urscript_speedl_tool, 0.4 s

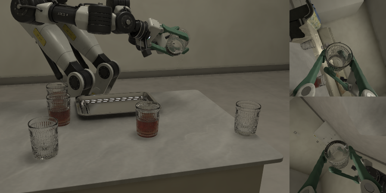R 129 219 1212, 82 35 45, -54 75 38, 72. L 138 208 1239, 51 -19 -84, -47 -88 -8, 77. Camera 468, 1 34 94, 100 -2 0

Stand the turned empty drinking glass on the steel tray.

speedl(in_tool([0.001, 0.000, 0.000, 0.00, 0.00, 0.00]), a=5) # right
rq_move(49) # right
speedl(in_tool([0.000, -0.001, -0.001, 0.00, 0.00, 0.00]), a=5) # left
rq_move(137) # left
